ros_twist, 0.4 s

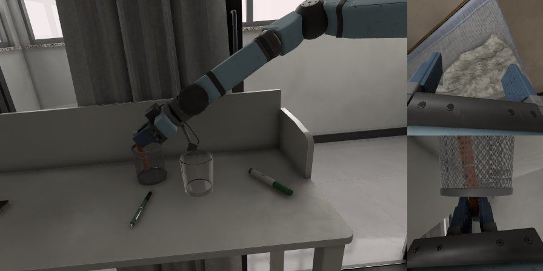R 493 -961 870, 54 -65 -54, 70 70 -14, 15. L 589 -26 1146, 0 0 -100, 0 100 0, 94. Camera 850 -394 1124, -67 -64 -37, -67 74 -8

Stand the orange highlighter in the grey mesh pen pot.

right_twist: {linear: {x: 0.000, y: -0.001, z: -0.029}, angular: {x: 0.00, y: 0.00, z: 0.00}}
right_gripper: {position: 0.030}
left_twist: {linear: {x: 0.000, y: 0.000, z: 0.000}, angular: {x: 0.00, y: 0.00, z: 0.00}}
left_gripper: {position: 0.094}
